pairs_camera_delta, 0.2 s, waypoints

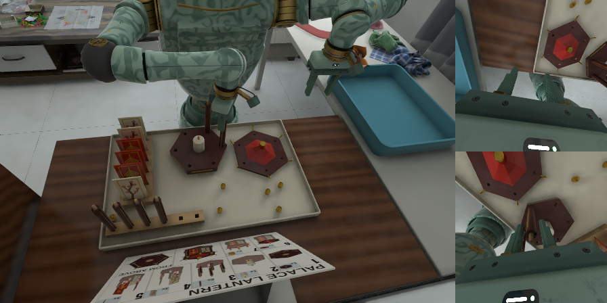R -13 -90 775, -8 59 81, -30 76 -58, 32. L 273 -183 746, -6 59 80, -99 5 -12, 52. Base. Camera 721, 7 -59 -80

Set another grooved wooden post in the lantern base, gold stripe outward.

R: position x=+0 y=-1 z=-2 rotation rx=+0.3 ry=-0.3 rz=-0.5 | L: position x=-1 y=-1 z=+0 rotation rx=-0.5 ry=+0.1 rz=-0.1 | base forward=+0 left=+0 turn_left=+0.0
